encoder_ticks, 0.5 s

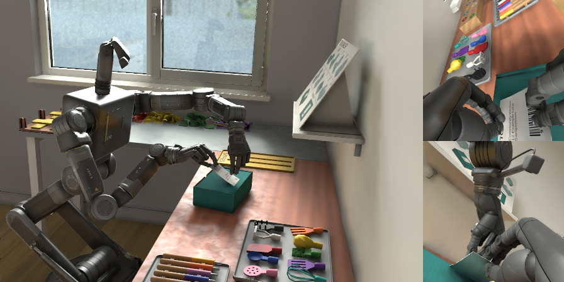R joints 39 13 -53 119 -46 -69 58, 551 -20 133, 86 1 -50, 50 0 86, 0, tips 15 40 124, 24 50 125, 6 51 125, -10 43 56, -22 42 51. L joints 105 17 -92 66 104 -56 -14, 627 -10 116, 0 0 -100, -50 86 0, 0, tips 15 -41 124, 23 -50 125, 6 -50 125, -10 -41 61, -21 -40 55. Torso joints 193. Base. Camera 1089 -1510 731, -33 89 -30, 93 36 4
2490,2196,1442,3404,1520,1266,2708,0,15,40,124,24,50,125,6,51,125,-10,43,56,-22,42,51,3242,2243,997,2794,3231,1412,1891,0,15,-41,124,23,-50,125,6,-50,125,-10,-41,61,-21,-40,55,193,0,0,2048

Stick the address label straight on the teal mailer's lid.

2473,2191,1449,3416,1571,1237,2676,0,16,51,120,22,45,123,6,45,122,-11,42,56,-21,42,51,3185,2236,1039,2799,3268,1380,1722,0,15,-45,123,23,-48,124,6,-49,124,-10,-41,61,-21,-40,55,193,0,0,2048
